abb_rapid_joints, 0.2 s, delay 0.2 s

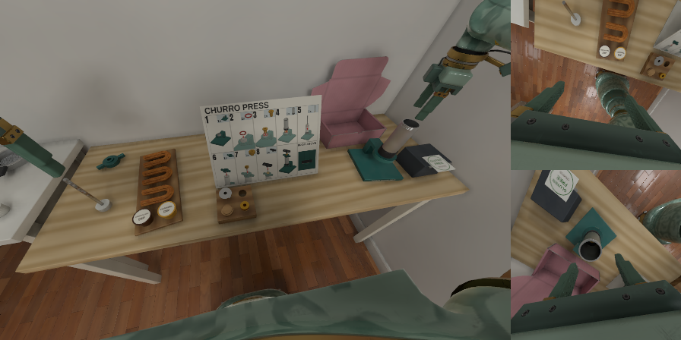R joints 117 61 -112 50 138 -114 154, 506 -588 1080, -1 0 -100, -78 62 0, 68. L joints 131 72 -98 121 160 -132 104, 362 329 1158, 0 0 -100, 7 -100 0, 110. Torso joints 338. Base. Camera 141 -14 1367, 61 -11 -78, -18 -98 0
T_ROB_R: MoveAbsJ [117.3,60.8,-112.1,50.5,137.8,-114.4,154.3], vmax, fine, tool0;
T_ROB_R: g_MoveTo 67.8;
T_ROB_L: MoveAbsJ [130.8,71.7,-98.4,121.3,160.4,-132.2,104.0], vmax, fine, tool0;
T_ROB_L: g_MoveTo 110.0;
Set_torso [337.6];
Set_base [0.0,0.0,0.0];

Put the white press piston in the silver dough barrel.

T_ROB_R: MoveAbsJ [123.0,63.8,-109.4,62.1,141.1,-123.5,147.6], vmax, fine, tool0;
T_ROB_L: MoveAbsJ [130.8,71.6,-98.4,121.3,160.4,-132.2,104.0], vmax, fine, tool0;
Set_base [0.1,0.1,0.0];
